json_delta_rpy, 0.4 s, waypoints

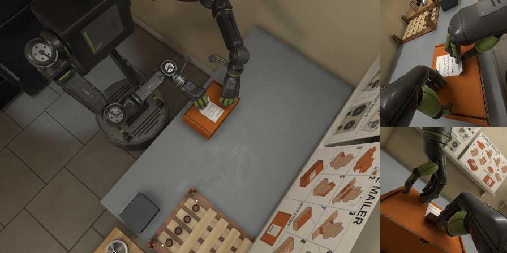R 503 131 902, 54 3 -84, 84 7 54, 0, tips 14 40 124, 21 50 126, 4 51 126, -12 47 122, -28 49 109. L 540 220 896, -11 10 -99, -52 85 14, 44, tips 15 -19 125, 21 -75 125, 4 -80 127, -12 -75 122, -27 -78 109. Base. Camera 744 -291 1982, -19 26 -95, 75 66 3

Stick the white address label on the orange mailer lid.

{"right": {"position": {"x": 1.5, "y": 1.3, "z": -2.0}, "rotation": {"roll": 0.0, "pitch": 0.2, "yaw": 0.0}, "thumb": {"thumb_x": 1.7, "thumb_y": 11.5, "thumb_z": -4.3}, "index": {"index_x": -1.0, "index_y": -6.0, "index_z": -2.0}, "middle": {"middle_x": 0.3, "middle_y": -3.4, "middle_z": -1.6}, "ring": {"ring_x": 0.0, "ring_y": -2.0, "ring_z": -1.0}, "little": {"little_x": -0.1, "little_y": 0.1, "little_z": 0.0}}, "left": {"position": {"x": -3.0, "y": -42.3, "z": 10.0}, "rotation": {"roll": 0.5, "pitch": 1.1, "yaw": 0.9}, "grip": 0.48, "thumb": {"thumb_x": 0.1, "thumb_y": 1.0, "thumb_z": -0.1}, "index": {"index_x": 0.0, "index_y": -0.1, "index_z": 0.0}, "middle": {"middle_x": 0.2, "middle_y": -1.5, "middle_z": 0.2}, "ring": {"ring_x": 0.0, "ring_y": 0.1, "ring_z": 0.0}, "little": {"little_x": 0.0, "little_y": 0.1, "little_z": 0.0}}, "base": {"forward": -0.2, "left": -0.6, "turn_left": 0.0}}
